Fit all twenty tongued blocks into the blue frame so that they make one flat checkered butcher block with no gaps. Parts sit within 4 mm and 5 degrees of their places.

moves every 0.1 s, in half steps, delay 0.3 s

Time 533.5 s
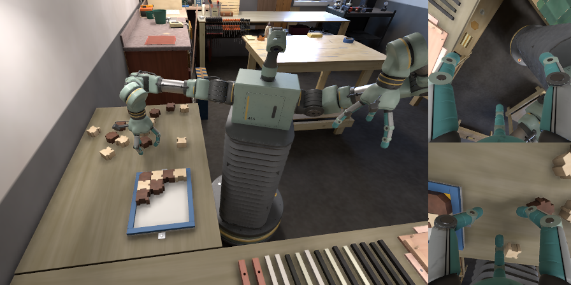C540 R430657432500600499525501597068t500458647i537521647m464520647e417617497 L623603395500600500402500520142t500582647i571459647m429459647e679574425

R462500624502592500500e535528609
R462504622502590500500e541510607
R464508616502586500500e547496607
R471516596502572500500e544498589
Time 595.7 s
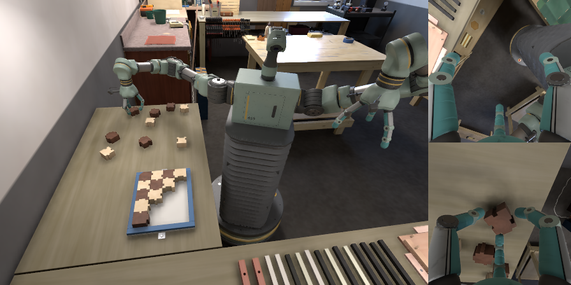C540 R390668520500600500526500596062t500461647i534519646m466519647e447622559 L623603395500600500402500520142t500582647i571459647m429459647e679574424

Rt500503499i498499499m504496498
Rt500507497i492496497m510492496
Rt500512495i487492494m516489493
Rt500514495i486492494m517489493
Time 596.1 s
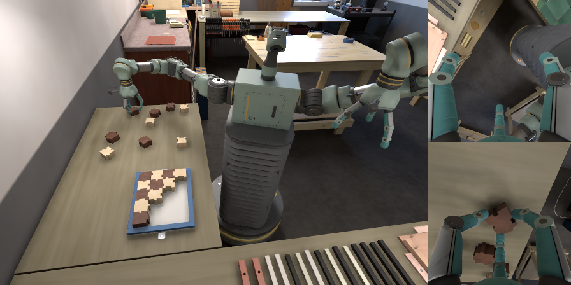C540 R390668520500600500526500596048t500469648i527516648m472518648e447622559 L623603395500600500402500520142t500582647i571459647m429459647e679574424

Rm516489493
Rt500513496
hold
hold
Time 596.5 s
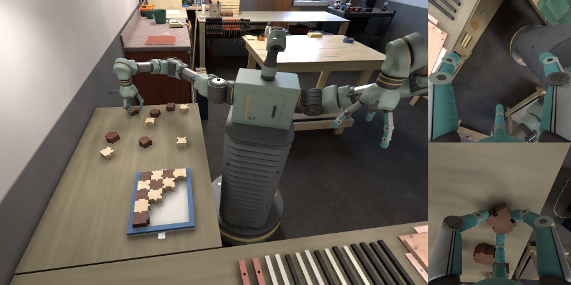C540 R390668520500600500526500596047t500469647i526515646m473517647e447622559 L623603395500600500402500520142t500582647i571459647m429459647e679574424

R502492502
R502486502
R502470500e498490498
R504454496500502500500m515488494
R511440481500508500500
R521434457500518500500
